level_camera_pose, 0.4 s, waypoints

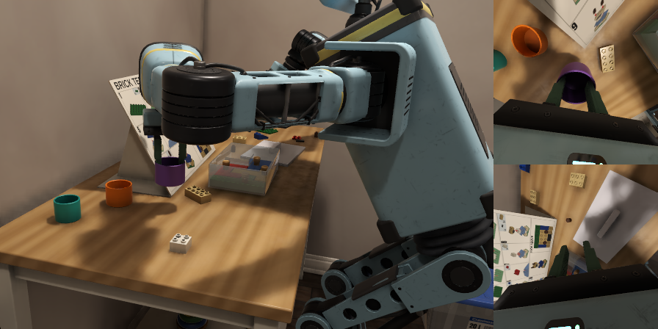R 93 218 1287, -44 90 9, 86 38 34, 29. L -148 293 842, 0 100 0, 96 0 28, 38. Base. Camera 395, 2 32 95, 100 -7 0
R523555572456590509586538534029 L463573460500600500596500528038 B500500500

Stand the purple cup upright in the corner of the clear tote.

R523554572 L475568485500600500593500537042
